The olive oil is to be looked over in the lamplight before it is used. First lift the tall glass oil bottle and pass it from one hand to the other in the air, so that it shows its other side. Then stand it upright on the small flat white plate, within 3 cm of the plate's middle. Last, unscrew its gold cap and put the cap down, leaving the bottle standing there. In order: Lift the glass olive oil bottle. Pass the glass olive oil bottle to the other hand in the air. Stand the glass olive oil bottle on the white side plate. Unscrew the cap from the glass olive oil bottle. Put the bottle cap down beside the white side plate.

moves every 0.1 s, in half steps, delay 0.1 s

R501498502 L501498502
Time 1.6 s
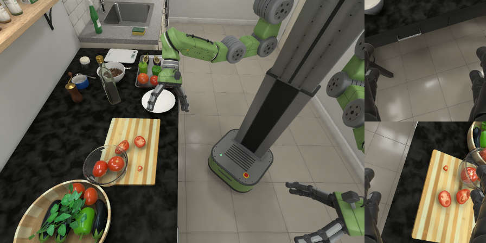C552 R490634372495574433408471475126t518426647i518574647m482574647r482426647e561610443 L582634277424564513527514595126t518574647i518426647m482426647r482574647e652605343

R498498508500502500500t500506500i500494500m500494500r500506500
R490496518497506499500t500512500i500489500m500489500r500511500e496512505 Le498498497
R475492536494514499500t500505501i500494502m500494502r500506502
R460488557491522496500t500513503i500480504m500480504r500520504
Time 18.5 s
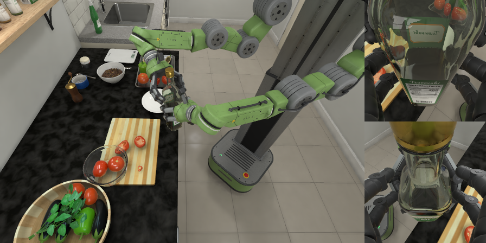C552 R494622379550550429418500443078t518453646i518547646m482547646r482453646e538593443 L494639378452554569582500557054t518535646i518465646m482465646r482536646e598601362

R484492531503508501500e489512513 Le496492498
R470488554503512501500
R456486574503518501500
R447482586504522502500
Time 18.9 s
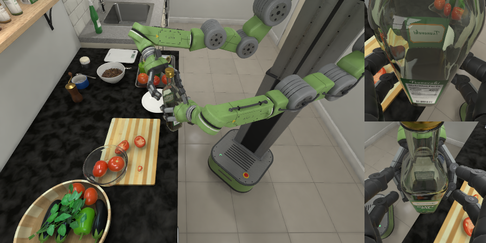C552 R488621387545551426414500448078t518453646i518547646m482547646r482453646e536593448 L494639378452554569582500557054t518535646i518465646m482465646r482536646e598601362

R444480593508526502500 L504496507
R444474593514528503500 L502498515500496500500
R448472591517532504500 L495498531501490502500
R452470586518534503500 L489500551501484502500
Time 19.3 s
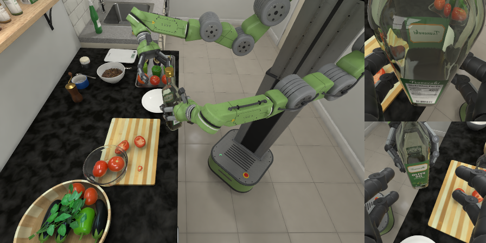C552 R475617406530556423406502466078t518453646i518547646m482547646r482453646e534588457 L493640380451554568581500559054t518535646i518465646m482465646r482536646e599603365

R454470582520534502500 L484504573502480503500
R456468578523534503500 L478506591502476503500
R459470574523534503500 L473506598503472505500
R458468570523534503500 L470506600503470505500
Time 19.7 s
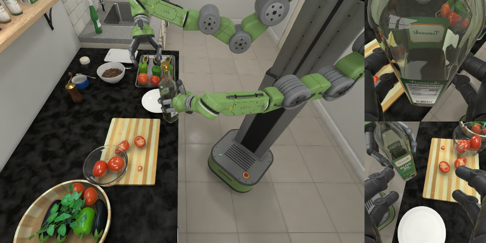C552 R464612423510568427401504490078t518453646i518547646m482547646r482453646e533584463 L488641396440553560571500571054t518535646i518465646m482465646r482536646e603610376

R460470569523534503500 L473508598503472505500
R461470566523534503500 L474508596503472505500
R463472562521530504500 L475512590502472503500
R468474555518528503500 L476514587502474503500
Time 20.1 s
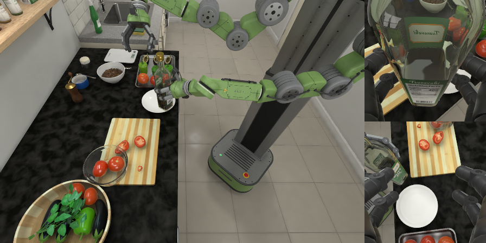C552 R454606438493578438401503515078t518453646i518547646m482547646r482453646e532579467 L481644416428550548555500583054t518535646i518465646m482465646r482536646e604614388

R476478545515522502500 L477520582502476503500
R486484530510516501500 L482528574502476503500
R493490516507508500500 L485534561500480504500
R500494504503504501500 L490544546499484503500
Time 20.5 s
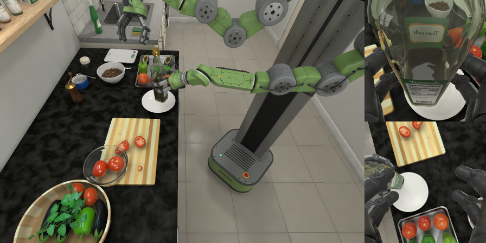C552 R448603446485583446404501528078t518453646i518547646m482547646r482453646e530577468 L476649430421548537542500591054t518535646i518465646m482465646r482535646e603613396

L495546531501488502500
L499544522501490502500
L501534513498492501500
R507498500 L502520508
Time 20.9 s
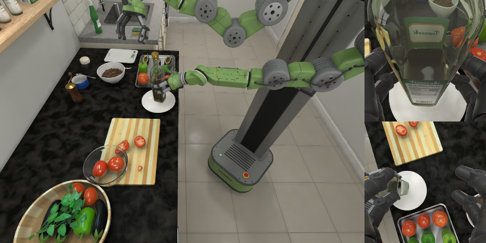C552 R448603447484584448404500529078t518453646i518547646m482547646r482453646e530576468 L473661439417547529533500595054t518535646i518465646m482465646r482536646e599612403

L504506502500498500500
hold
hold
hold
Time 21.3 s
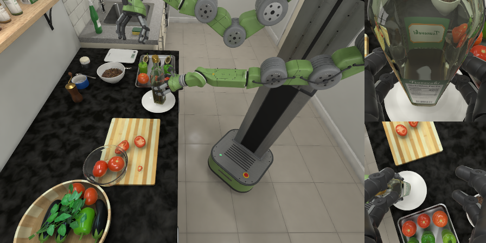C552 R448603447484584447404500529078t518453646i518547646m482547646r482453646e530576468 L473664439416547528531500595054t518535646i518465646m482465646r482536646e598612404

hold
hold
R506498499 L504492500
hold
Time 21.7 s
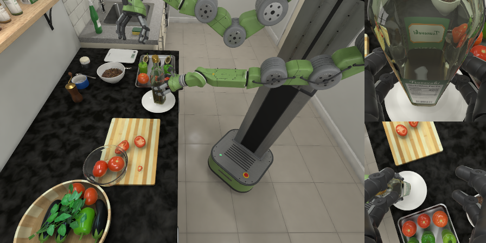C552 R448603447484584447404500529078t518453646i518547646m482547646r482453646e530576468 L473663439416547528531500595054t518535646i518465646m482465646r482536646e598611404

L506492499
hold
hold
R509498499502506499500t500504500i500497500m500497500r500503500 L504494500
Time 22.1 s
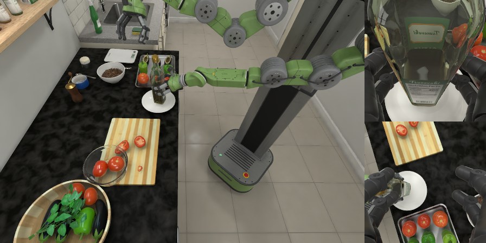C552 R448603447484584447404500529078t518453646i518547646m482547646r482453646e530577468 L473663439416547528531500595054t518535646i518465646m482465646r482536646e598612404

R512500497505512497500t500509500i500491500m500491500r500509500e503510493 L504496500e497502502
R518504491509522492500t500512500i500488500m500487500r500512500 L506500499
R523508488511530487500t500504500i500494500m500494500r500506500 L506502499501500502500
R529508487514538484500t500512498i500482497m500482497r500519497 L506502499
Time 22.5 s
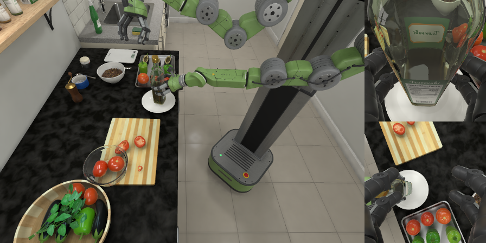C552 R449604446483586452407502537063t518461646i518540646m482540646r482460646e532578466 L473664439416547528531500595054t518535646i518465646m482465646r482536646e598613404

R531510486515540482500t500503500i500497500m500497500r500503500 L506504499500500504500
R529510487515542482500t500508500i500489499m500489499r500511499 L507504500
R528510488515542482500t500498501i500504501m500505501r500495501 L506504501
R529512487516542483500t500498501m500504501e505492485 Le497504502
